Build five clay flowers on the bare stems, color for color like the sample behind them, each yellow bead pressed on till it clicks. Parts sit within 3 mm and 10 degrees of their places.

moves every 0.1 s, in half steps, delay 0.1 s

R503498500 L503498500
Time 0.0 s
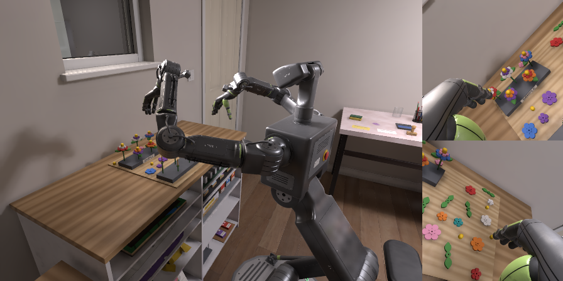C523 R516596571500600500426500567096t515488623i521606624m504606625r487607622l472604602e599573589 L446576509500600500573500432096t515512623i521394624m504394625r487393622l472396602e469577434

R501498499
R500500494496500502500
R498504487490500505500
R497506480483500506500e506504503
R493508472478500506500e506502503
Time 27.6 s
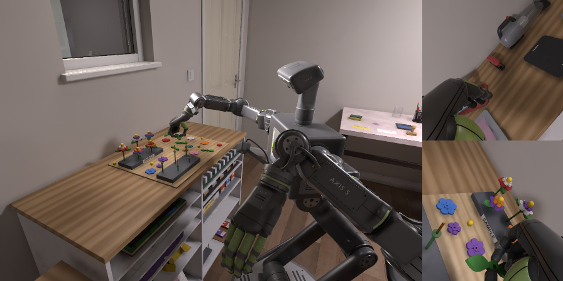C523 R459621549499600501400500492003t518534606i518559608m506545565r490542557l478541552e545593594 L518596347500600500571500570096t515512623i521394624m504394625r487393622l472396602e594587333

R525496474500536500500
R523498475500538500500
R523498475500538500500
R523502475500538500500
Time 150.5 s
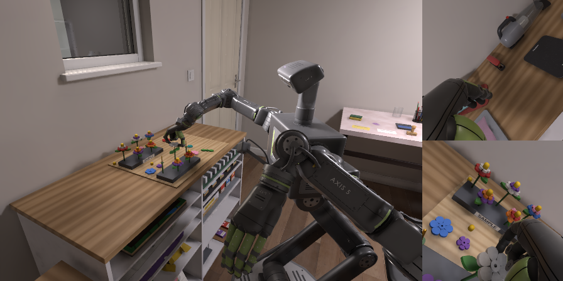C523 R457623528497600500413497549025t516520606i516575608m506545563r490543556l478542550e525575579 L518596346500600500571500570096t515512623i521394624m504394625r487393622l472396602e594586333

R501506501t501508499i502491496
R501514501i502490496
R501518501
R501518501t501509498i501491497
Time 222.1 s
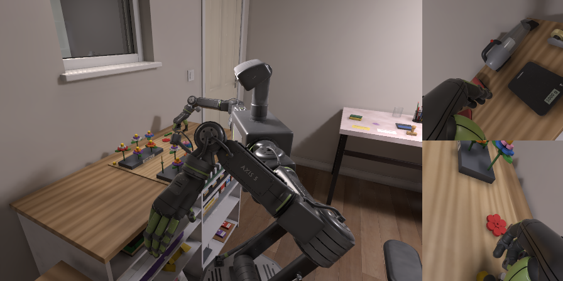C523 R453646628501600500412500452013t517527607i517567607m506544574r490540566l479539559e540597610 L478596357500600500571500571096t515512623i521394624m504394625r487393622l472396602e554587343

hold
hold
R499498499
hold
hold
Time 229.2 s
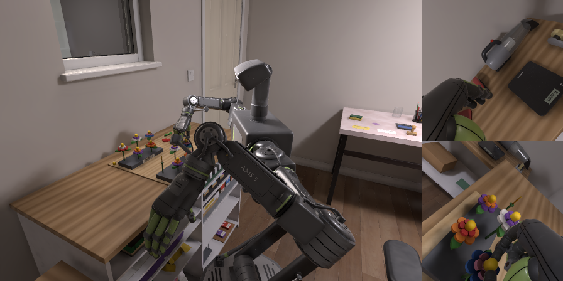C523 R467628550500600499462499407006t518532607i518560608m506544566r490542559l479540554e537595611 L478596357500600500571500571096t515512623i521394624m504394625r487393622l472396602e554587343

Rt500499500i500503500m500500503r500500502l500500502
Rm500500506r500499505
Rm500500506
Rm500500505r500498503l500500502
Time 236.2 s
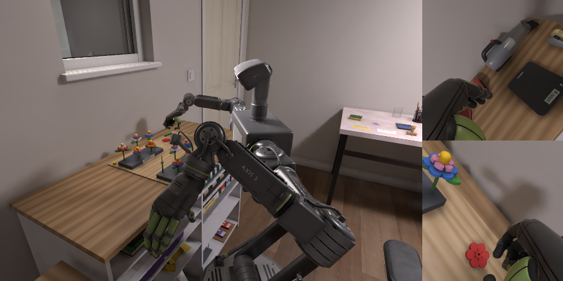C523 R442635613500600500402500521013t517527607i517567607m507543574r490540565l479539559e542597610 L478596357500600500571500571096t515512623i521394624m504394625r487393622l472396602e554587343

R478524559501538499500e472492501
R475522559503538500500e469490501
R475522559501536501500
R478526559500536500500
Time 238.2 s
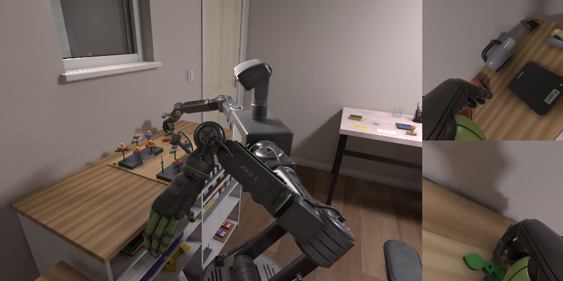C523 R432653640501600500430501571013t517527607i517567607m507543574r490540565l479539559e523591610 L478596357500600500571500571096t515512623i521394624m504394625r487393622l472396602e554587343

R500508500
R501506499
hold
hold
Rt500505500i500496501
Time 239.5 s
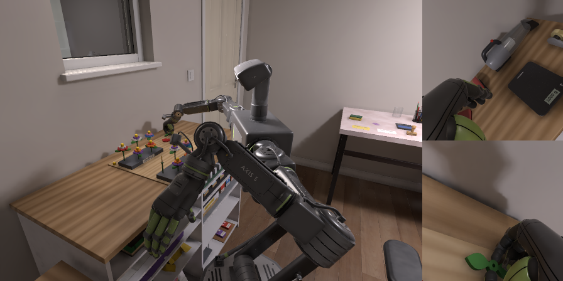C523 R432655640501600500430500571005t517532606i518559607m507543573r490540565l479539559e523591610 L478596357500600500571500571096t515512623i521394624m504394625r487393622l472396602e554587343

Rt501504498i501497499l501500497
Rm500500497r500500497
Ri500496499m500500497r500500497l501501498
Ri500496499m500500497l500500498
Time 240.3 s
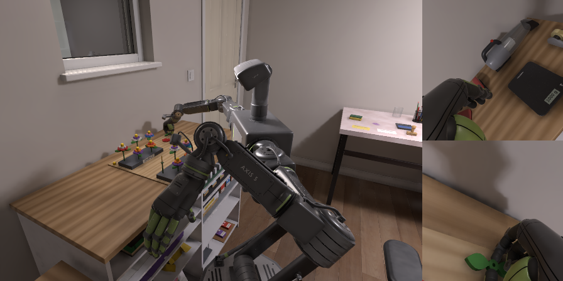C523 R432654640501600500430500571002t518534606i518559608m507543566r490541559l479541553e523591610 L478596357500600500571500571096t515512623i521394624m504394625r487393622l472396602e554587343

R502460460t500502499m500501499r500501499
R505458436
R507458416
R508458404
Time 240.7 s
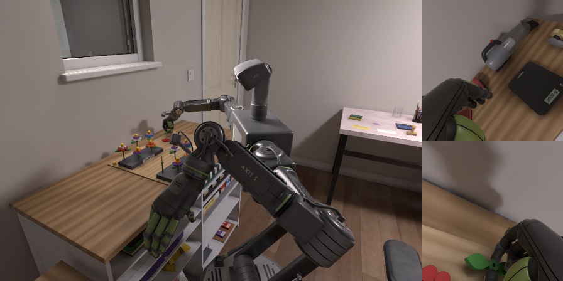C523 R433647630500600501430499571003t518534606i518559608m507544565r490542558l479541553e526592610 L478596357500600500571500571096t515512623i521394624m504394625r487393622l472396602e554587343

R510460399500500500500
R509464396
R511466395500500500500
R509468394
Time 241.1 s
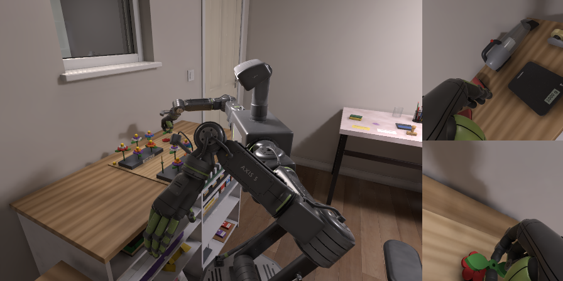C523 R435638609499600502430498572003t518534606i518559608m507544565r490542558l479541553e528591610 L478596357500600500571500571096t515512623i521394624m504394625r487393622l472396602e554587343

R509470394
R509470394
R511472395500500500500
R511474395e446478485
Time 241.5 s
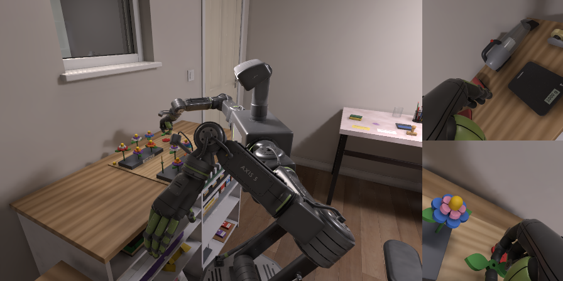C523 R437632586499600502430498572003t518534606i518559608m507544565r490542558l479541553e521589609 L478596357500600500571500571096t515512623i521394624m504394625r487393622l472396602e554587343

R509474394e436472481
R509474394500498500500e430468475
R511478395e425462466
R511478395e421462459
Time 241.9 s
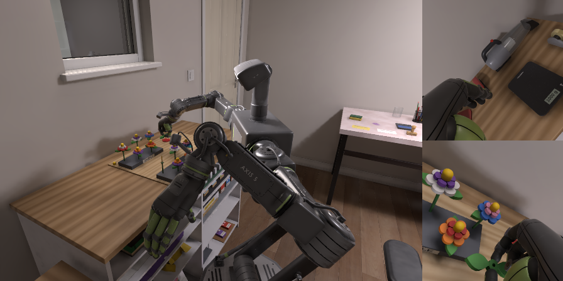C523 R439627564498600503430496571003t518534606i518559608m507544565r490542558l479541553e508584605 L478596357500600500571500571096t515512623i521394624m504394625r487393622l472396602e554587343

R512480396e419466452
R512480393e417462442
R512482393500500500500e421444429
R511484392e429424415
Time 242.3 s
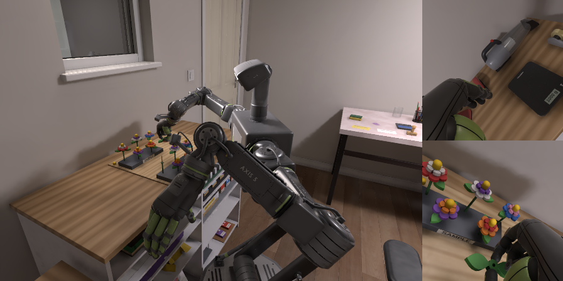C523 R442622541497600503430496571003t518534606i518559608m507544565r490542558l479541553e491576595 L478596357500600500571500571096t515512623i521394624m504394625r487393622l472396602e554587343

R511488395e442414404
R512492396e454414397
R512496402e467422392
R510506419499500501500e472452408
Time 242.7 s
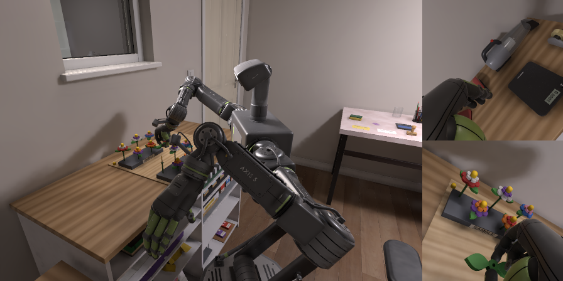C523 R444621515497600504430495571003t518534606i518559608m507544565r490542558l479541553e476555568 L478596357500600500571500571096t515512623i521394624m504394625r487393622l472396602e554587343

R507516438e472484430
R505520466
R502520489
hold
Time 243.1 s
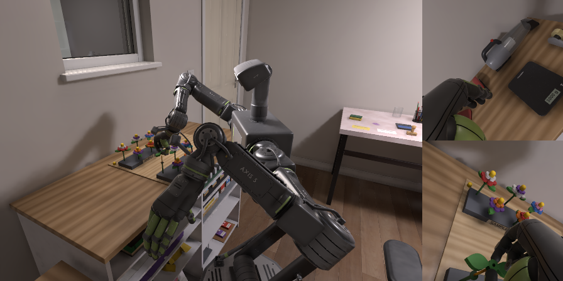C523 R445624506496600504430495571003t518534606i518559608m507544565r490542558l479541553e472553559 L478596357500600500571500571096t515512623i521394624m504394625r487393622l472396602e554587343

R501502501
Rt500502500i501495498r500501499l500500499
hold
hold
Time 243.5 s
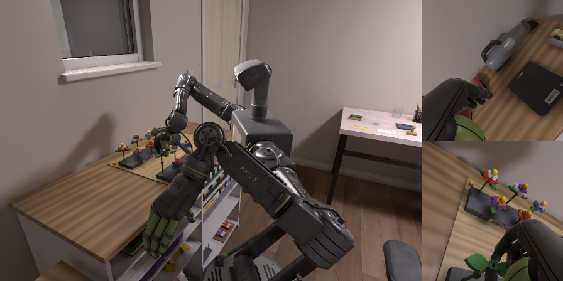C523 R445625506496600503430495571003t518533606i518558607m507544565r490542557l478541552e471554558 L478596357500600500571500571096t515512623i521394624m504394625r487393622l472396602e554587343

hold
R503498506
hold
hold
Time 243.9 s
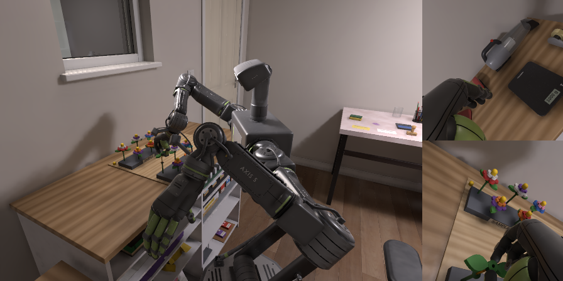C523 R445625506496600503430495571003t518533607i519558608m507544565r490543557l478541552e471554558 L478596357500600500571500571096t515512623i521394624m504394625r487393622l472396602e554587343

hold
R502500504501500499500
R502502504504500498500
R500504503
R501504501
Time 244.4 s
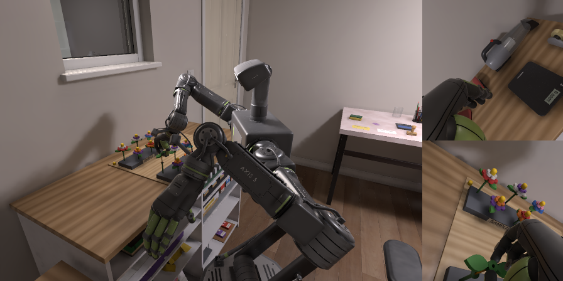C523 R445625507497600505430494571003t518533607i519558608m507544565r490543557l478541552e471554558 L478596357500600500571500571096t515512623i521394624m504394625r487393622l472396602e554587343

R501506501
R503506503
hold
R500500503
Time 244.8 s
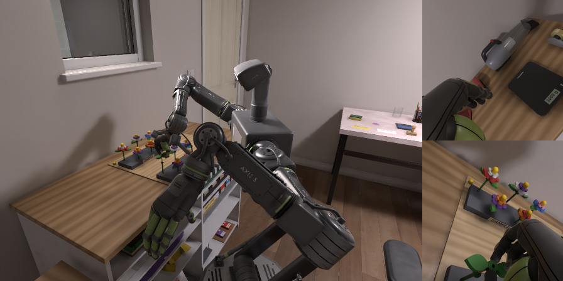C523 R445627507497600505430494571003t518533607i519558607m507544565r490543557l478541552e471554557 L478596357500600500571500571096t515512623i521394624m504394625r487393622l472396602e554587343

hold
hold
R501506501t500504498
R501514501t500507496i501493496
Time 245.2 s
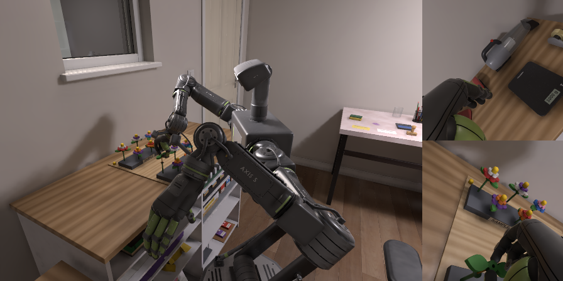C523 R445627507497600505430494571003t517533607i519558607m507544565r490543557l478541552e470555557 L478596357500600500571500571096t515512623i521394624m504394625r487393622l472396602e554587343

R501520501t501509495i502492495m500500499
R503522503499500499500t501510496i502491495r500500499l500501499
R502520504m500501499
R500518503m500501499
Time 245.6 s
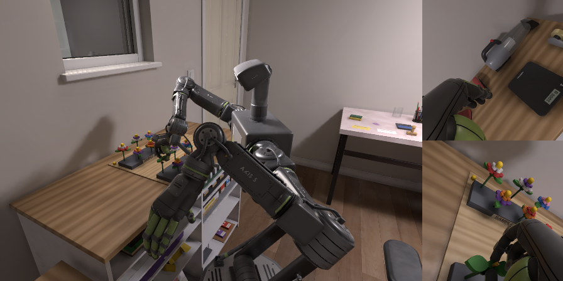C523 R445632506497600505430495571003t517534606i519558607m507545564r490542556l478542551e469557557 L478596357500600500571500571096t515512623i521394624m504394625r487393622l472396602e554587343

R501514501
R503510503t501507497i501493496
Rt500502499i500497499
R500500503t500499500i500501500
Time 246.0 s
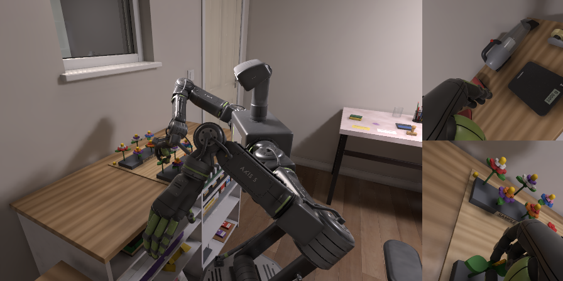C523 R445634506497600505430495571003t517534606i519558608m507545563r490542556l478542551e468559557 L478596357500600500571500571096t515512623i521394624m504394625r487393622l472396602e554587343

Rt500496501i500503500
Rt500495501i500505500
Rt500494501i499506500m500499505r500500503l501498504
Rt500498499m500500506r500499504l500499503
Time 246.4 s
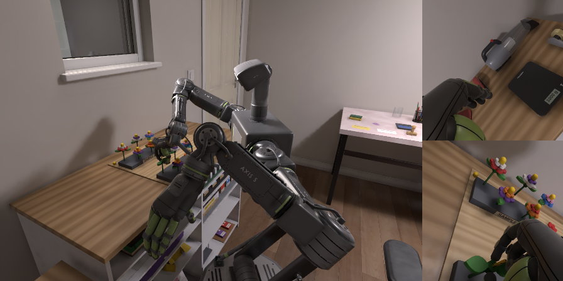C523 R445635507497600505430495571011t517528608i519563608m507545564r490542557l478541552e468559557 L478596357500600500571500571096t515512623i521394624m504394625r487393622l472396602e554587343

Rt500501499m499500506r500498507l501498505
Rm499500505l500500503
Rm500499504r500499505l500500503
Rm500499504r500500502l500500502
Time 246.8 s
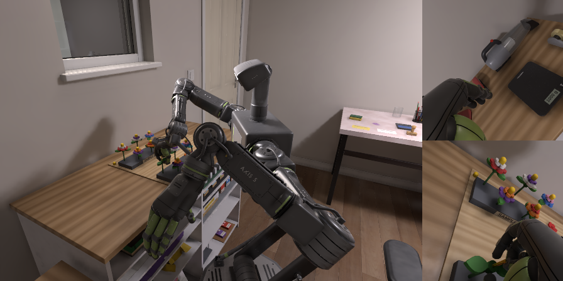C523 R445635507497600505430495571011t517529607i518565608m506545571r490540564l478540557e468559557 L478596357500600500571500571096t515512623i521394624m504394625r487393622l472396602e554587343

Rr500500502
Rl500500501
R501496501
R501488501l501500501
R503476503t500494500i499506500l501499501
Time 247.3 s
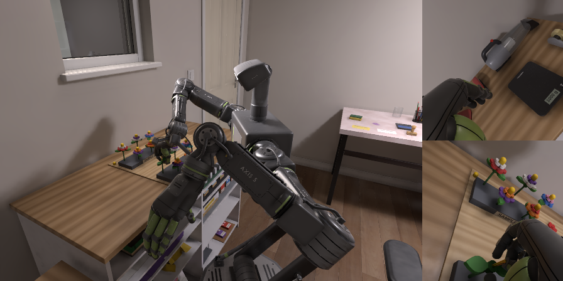C523 R445634506498600505430495571011t517529607i518565608m506544574r490540566l478540559e468559557 L478596357500600500571500571096t515512623i521394624m504394625r487393622l472396602e554587343

R500456508t498487501i498513500
R501438517i498511500e528468523
R497428541t499493500e543466548
R494430565499498501500e552478573
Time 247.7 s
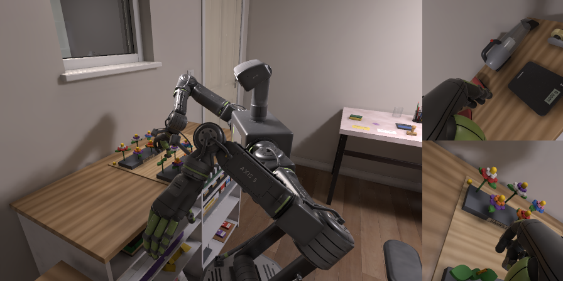C523 R445624509497600504430495571028t515517607i516577608m506544574r490540566l479539559e471554560 L478597357500600500571500571096t515512623i521394624m504394625r487393622l472396602e554587343

R490448592e558500593
R488470607499498499500e563520600
R488490612e565536597
R487502611500496500500e567546590
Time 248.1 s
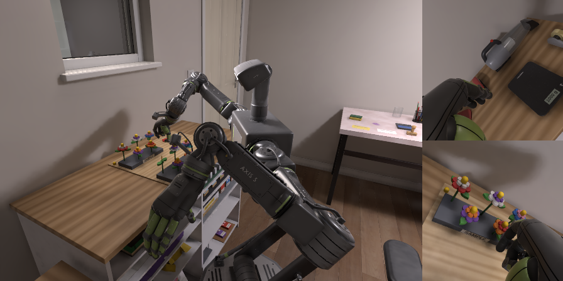C523 R442615528498600503429496570030t516516607i516578608m506544574r490540566l479539559e484554578 L478596357500600500571500571096t515512623i521394624m504394625r487393622l472396602e554587343

R487514611e568554583
R487520611500498500500e569560573
R487526611e569568564
R485530609500498500500e568566553
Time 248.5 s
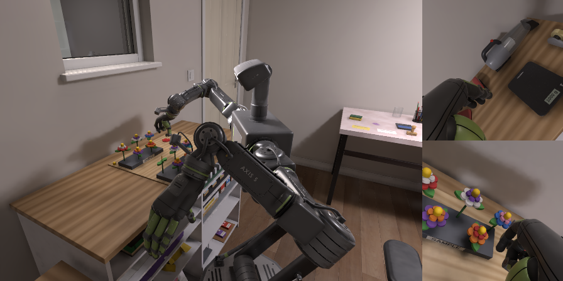C523 R439618552499600502427497569030t516516607i516578608m506544574r490540566l479539559e499565596 L478596357500600500571500571096t515512623i521394624m504394625r487393622l472396602e554587343

R486534608e564572543
R486536605500498500500
R488540604
R488542604500498500500
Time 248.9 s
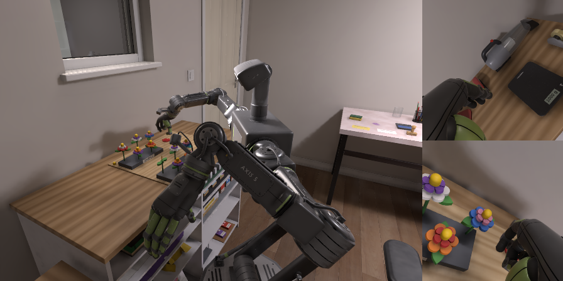C523 R436627578500600502426499568030t516516607i516578608m506544574r490540566l479539559e516583608 L478596357500600500571500571096t515512623i521394624m504394625r487393622l472396602e554587343

R488544604500498500500
R488548601500498500500
R488550598500498500500
R489550594
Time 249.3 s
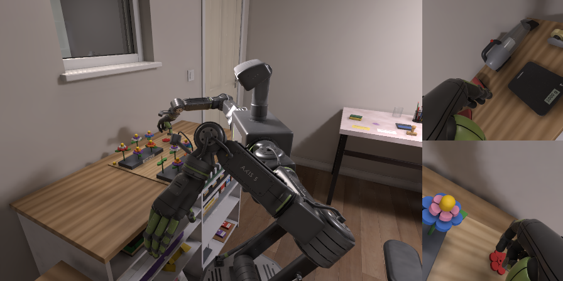C523 R434636597501600501425500567030t516516607i516578608m506544574r490540566l479539559e523590610 L478596357500600500571500571096t515512623i521394624m504394625r487393622l472396602e554587343

R491546577
R493542560
R493530537500498500500
R496520519
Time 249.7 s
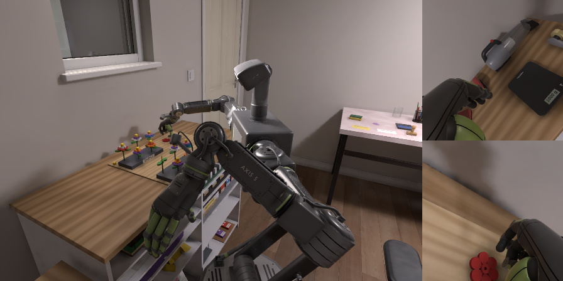C523 R432646613501600501425500566030t516516607i516578608m506544574r490540566l479539559e526592610 L478596357500600500571500571096t515512623i521394624m504394625r487393622l472396602e554587343

R497508506
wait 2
R501498499
R501500499
R500506497
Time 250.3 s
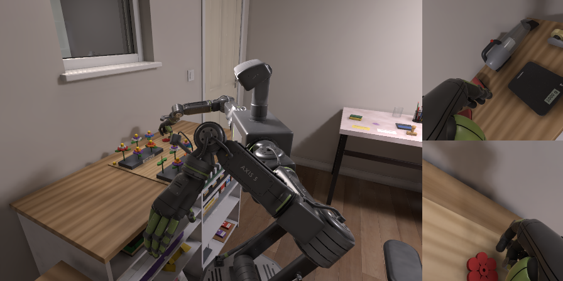C523 R432648615501600501424500566030t516516607i516578608m506544574r490540566l479539559e526592610 L478596357500600500571500571096t515512623i521394624m504394625r487393622l472396602e554587343

R500514497
R499520499
R500522500
R500520500
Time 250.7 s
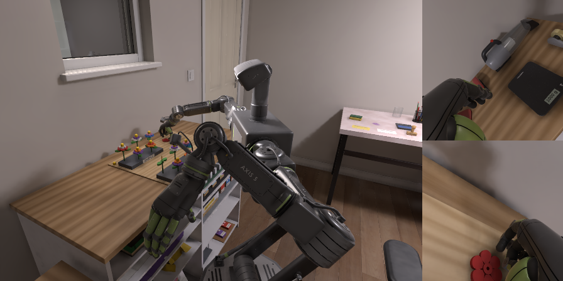C523 R432651614501600501425500566030t516516607i516578608m506544574r490540566l479539559e526592610 L478596357500600500571500571096t515512623i521394624m504394625r487393622l472396602e554587343

R500514500
R500508500
R500506500
hold
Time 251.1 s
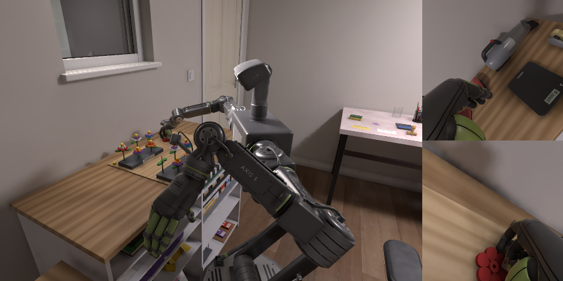C523 R432655614501600501425500566030t516516607i516578608m506544574r490540566l479539559e525592610 L478596357500600500571500571096t515512623i521394624m504394625r487393622l472396602e554587343

hold
Rt501505500i501495500
hold
Ri501495500
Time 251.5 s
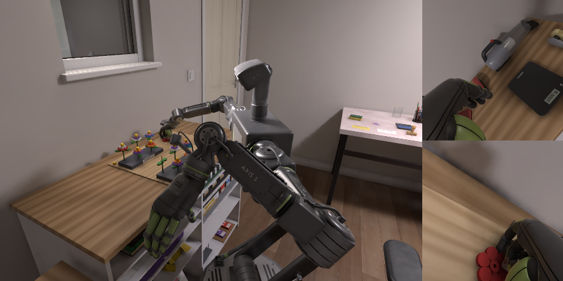C523 R432655614501600501425500566027t516518607i516576608m506544574r490540566l479539559e525592610 L478596357500600500571500571096t515512623i521394624m504394625r487393622l472396602e554587343

R501502499t500501500i500499500
Rt500503499i500496499m500500498r500500498l500500498
Rt500505498i500494498m500500497r500500497
Ri501494498m500500497l501500497
Rt501506499i501493499m500500497r500500497
Rm500500497r500500497l501501497
Rm500500497r500500497
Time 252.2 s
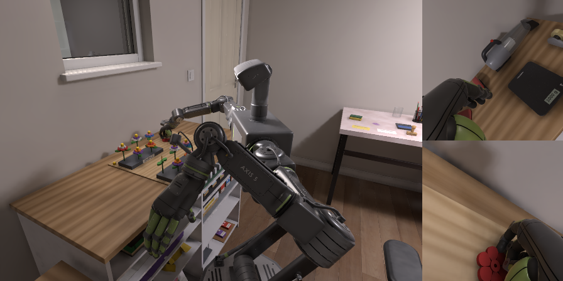C523 R432655614501600501424500566025t516519606i516575607m506544571r490540563l479539556e525592610 L478596357500600500571500571096t515512623i521394624m504394625r487393622l472396602e554587343

Rm500500497r500500497l500500498
Rt500506499m500500497r500500497l500500498
R501492499
R501480496m500500497r499501498l500501498
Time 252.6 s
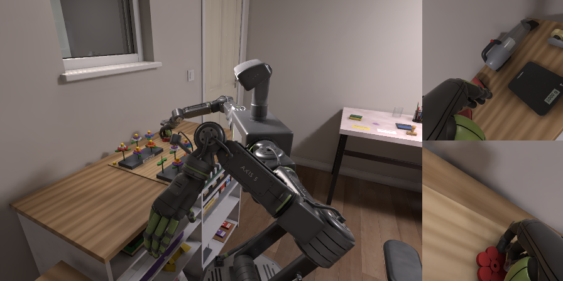C523 R432655614501600501424500566025t516519606i516574607m506544567r491540559l479540553e525592610 L478596357500600500571500571096t515512623i521394624m504394625r487393622l472396602e554587343

R502464480
R504452460500498500500
R506444435500496500500m500501498r500501499l500501499
R509442418500496500500
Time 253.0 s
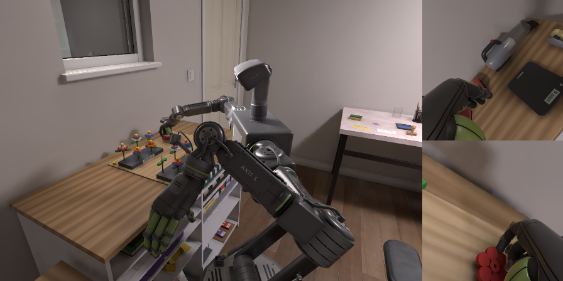C523 R433647608501600501424500565025t516519607i516574608m506544564r490541557l479541552e526592610 L478596357500600500571500571096t515512623i521394624m504394625r487393622l472396602e554587343

R510444408500494500500
R511446403500494500500r500502499
R511448401500494500500
R511452398500494500500
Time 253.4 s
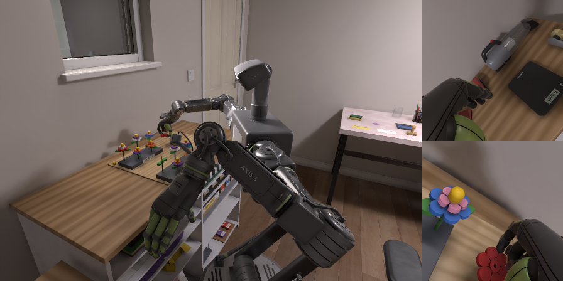C523 R435637591500600501422499562025t516519607i516574608m506545562r490542556l478542551e523590610 L478596357500600500571500571096t515512623i521394624m504394625r487393622l472396602e554587343

R512456396499494499500
R514456398499494499500
R512458399500494500500
R511462398499494501500
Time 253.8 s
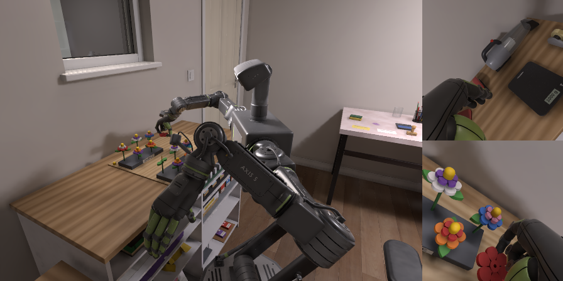C523 R437627569500600501419499559025t516519607i516574608m506545562r490543556l478542551e514584607 L478596357500600500571500571096t515512623i521394624m504394625r487393622l472396602e554587343

R514464395499494499500e432450464
R514466395499494499500e431442454
R514468395500494500500
R514474395499494499500
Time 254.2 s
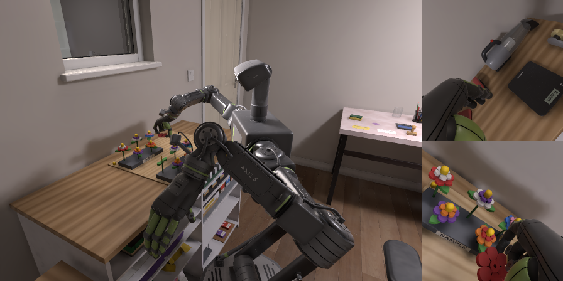C523 R440619547499600501417498555025t516519607i516574608m506545562r490543556l478542551e499574600 L478596357500600500571500571096t515512623i521394624m504394625r487393622l472396602e554587343

R514480392499494499500
R514486392499494499500e431454422
R514500395499494501500e436460416
R512514402499494501500
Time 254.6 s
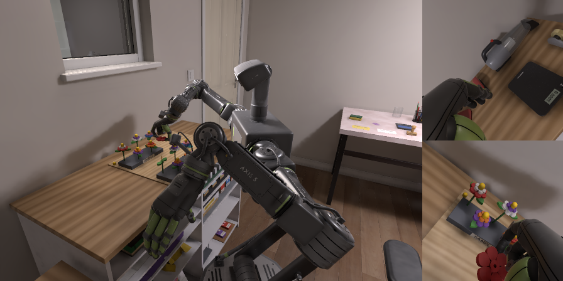C523 R443615523499600501414499552025t516519607i516574608m506545562r490543556l478542551e484563584 L478596357500600500571500571096t515512623i521394624m504394625r487393622l472396602e554587343

R512532426499494499500
R507544454
R504540481
R503526497
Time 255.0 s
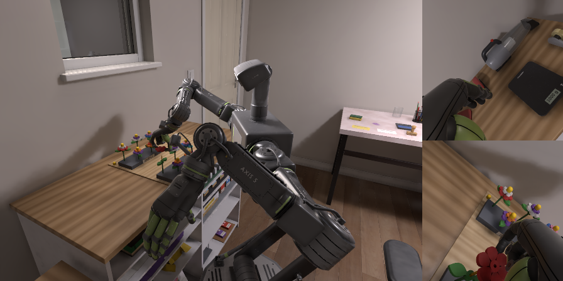C523 R445621506499600501413498549025t516519607i516574608m506545562r490543556l478542551e473562570 L478597356500600500571500571096t515512623i521394624m504394625r487393622l472396602e554587343

R501512501
hold
hold
hold
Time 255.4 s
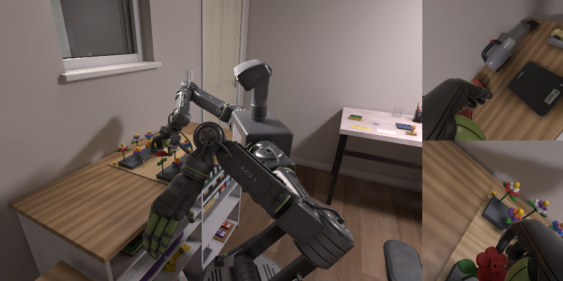C523 R445625506499600500413499549025t516519607i516574608m506545562r490543556l478542551e472563569 L478596357500600500571500571096t515512623i521394624m504394625r487393622l472396602e554587343

R502500504500500503500
R502502504
R502504504501500501500
R500504503
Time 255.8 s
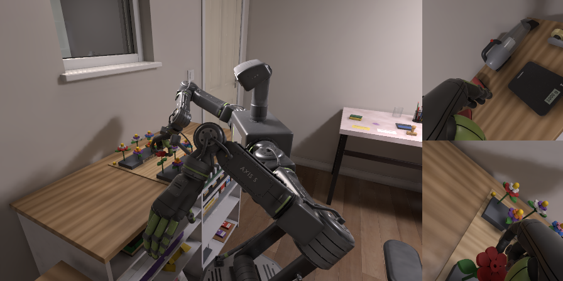C523 R445625506498600501413498549025t516519607i516574608m506545562r490543556l478542551e472564569 L478596357500600500571500571096t515512623i521394624m504394625r487393622l472396602e554587343

R501506501
R501506501
hold
R500500503
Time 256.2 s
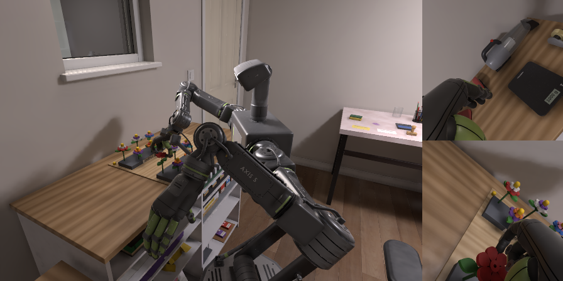C523 R445627506498600501413497549025t516519607i516574608m506545562r490543556l478542551e471564568 L478596357500600500571500571096t515512623i521394624m504394625r487393622l472396602e554587343

hold
hold
R500506503t499508498i501491496
R500514503t500509498i502490496
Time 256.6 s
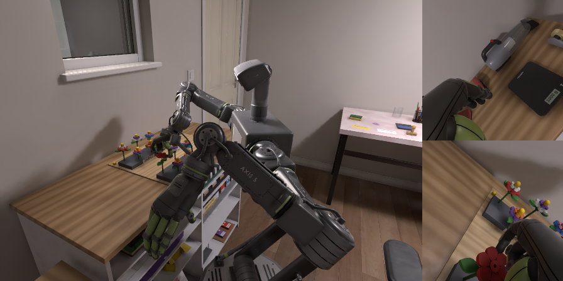C523 R445627506498600501413497548025t516519607i516574608m506545562r490543556l478542551e471565568 L478596357500600500571500571096t515512623i521394624m504394625r487393622l472396602e554587343

R501520501
R501520501e496504496
R500516503
R500510503499500501500t500507498i500493498
